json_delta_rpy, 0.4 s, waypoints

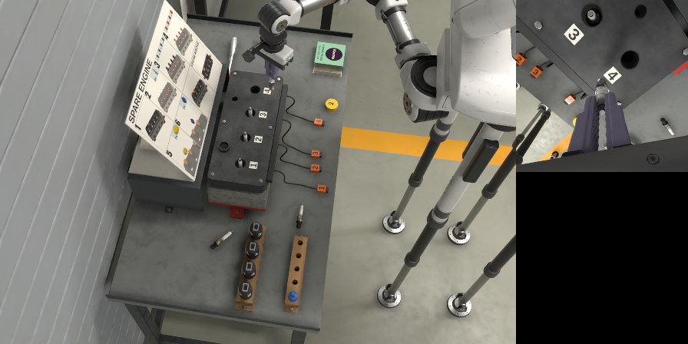R 669 -87 265, 0 1 -100, 87 -50 0, 9. Base. Camera 531 1017 1681, 8 -48 -87, -99 -16 0

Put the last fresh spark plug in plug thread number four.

{"arm": {"position": {"x": 50.7, "y": -9.9, "z": -13.8}, "rotation": {"roll": -0.3, "pitch": -0.3, "yaw": 0.0}, "grip": 0.00}}
